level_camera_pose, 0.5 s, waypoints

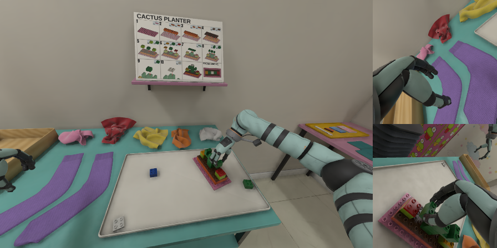R 165 401 373, 0 100 -1, -90 -1 -44, 26, tips 12 19 104, 17 58 105, 3 59 105. L -426 315 214, 0 100 0, 33 0 -95, 53, tips 13 -6 104, 18 -72 106, 3 -72 105. Base. Head -15 18. Camera 502, 3 51 86, 100 -6 0
R541600343500600499410499456026t500500500i500500500m500500500 L394579304500600500533500405053t500500500i500500500m500500500 B500500500 E500500

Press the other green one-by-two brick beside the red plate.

R542596343500600500409500458032t500497500i500503500m500503500 Lt500499500i500499500
